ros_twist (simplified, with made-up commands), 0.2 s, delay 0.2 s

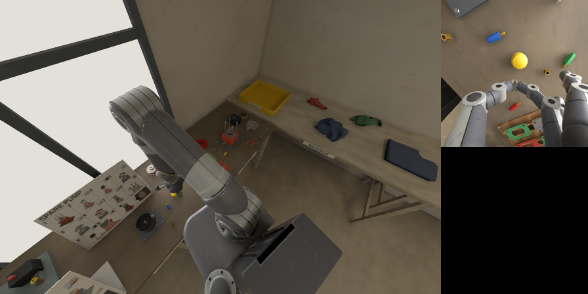R 426 123 877, 3 0 -100, 97 -26 3, 6, tips 0 -16 176, 30 97 175, 0 14 178, -30 99 174. Base. Camera 0 113 1785, 48 -35 -80, -59 -81 0

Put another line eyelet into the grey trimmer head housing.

twist: {linear: {x: -0.027, y: 0.136, z: 0.075}, angular: {x: 0.01, y: 0.00, z: 1.11}}
gripper: {position: 0.000}
thumb: {thumb_x: 0.000, thumb_y: 0.000, thumb_z: 0.000}
index: {index_x: 0.000, index_y: 0.000, index_z: 0.000}
middle: {middle_x: 0.000, middle_y: 0.000, middle_z: 0.000}
ring: {ring_x: 0.000, ring_y: 0.000, ring_z: 0.000}
cmd_vel: {linear: {x: 0.000, y: 0.000}, angular: {z: 0.00}}
